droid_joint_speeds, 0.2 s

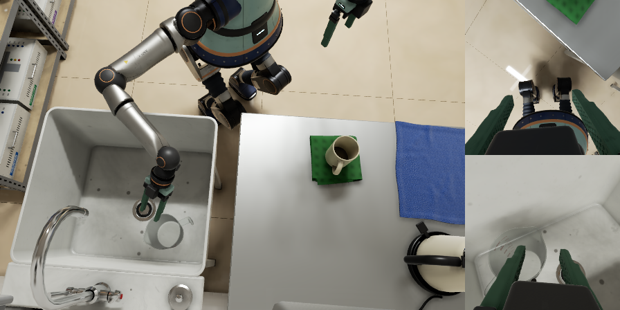R joints 62 94 -68 94 -131 75 -94, 382 -687 784, 20 -64 -74, -97 -25 -4, 46. L joints 142 -7 -110 38 143 -115 48, 411 -1 1110, 0 0 -100, 0 -100 0, 80. Torso joints 151. Camera 659 -580 1853, -22 19 -96, 65 76 0

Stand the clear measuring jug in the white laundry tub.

[0.26, 0.00, 0.44, 0.00, 0.12, 0.54, -0.45, 0.37, 0.00, 0.00, 0.00, 0.00, 0.00, 0.00, 0.00, 0.00, 0.000]
